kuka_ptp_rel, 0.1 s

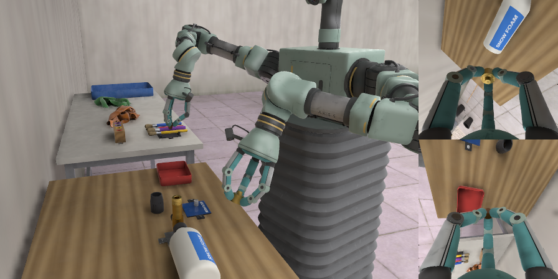R joints 129 62 -124 131 -120 95 -109, 417 -326 1104, 24 -11 -97, 79 -56 25, 7, tips 0 -12 145, 10 5 146, -10 5 146. L joints 85 49 -80 121 -152 106 -99, 541 222 1082, 50 1 -87, -62 -69 -37, 18, tips 0 17 145, 16 -7 146, -14 -8 146. Torso joints 445. Base. Camera 968 776 1433, -51 -80 -31, -84 54 -1

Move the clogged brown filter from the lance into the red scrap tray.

R: PTP_REL {A1 1.05, A2 3.88, A3 -0.05, A4 1.01, A5 -3.00, A6 3.04, A7 -1.13}
R: GRIP(26.1)
L: GRIP(3.2)
